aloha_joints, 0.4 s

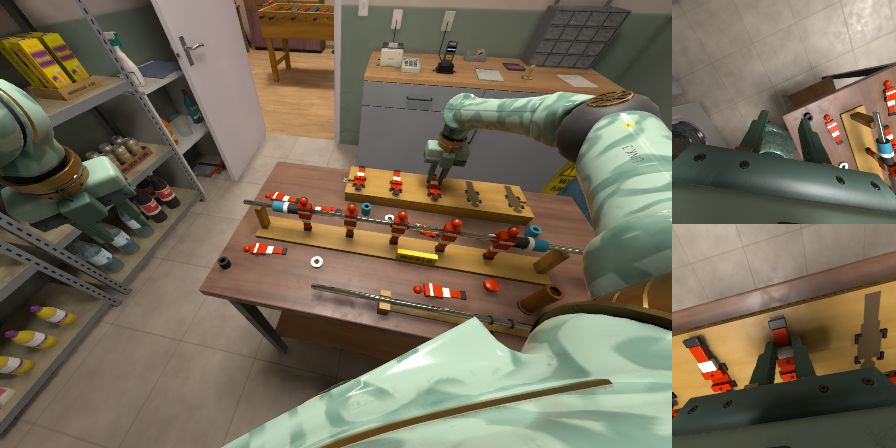R joints 99 55 -121 53 132 -81 52, 523 -540 59, 0 -1 -100, -57 -82 0, 22. L joints 80 41 -60 106 125 -140 -51, 500 218 213, 19 6 -98, 32 -95 0, 42. Torso joints 368. Base. Head -23 50. Camera 126 -30 520, 59 -25 -77, -39 -92 0
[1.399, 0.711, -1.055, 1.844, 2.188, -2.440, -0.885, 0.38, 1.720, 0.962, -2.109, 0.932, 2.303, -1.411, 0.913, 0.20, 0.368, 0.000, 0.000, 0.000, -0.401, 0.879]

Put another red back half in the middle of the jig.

[1.400, 0.709, -1.055, 1.842, 2.188, -2.441, -0.885, 0.39, 1.699, 0.945, -2.101, 0.892, 2.317, -1.414, 0.895, 0.13, 0.368, 0.000, 0.000, 0.000, -0.401, 0.880]
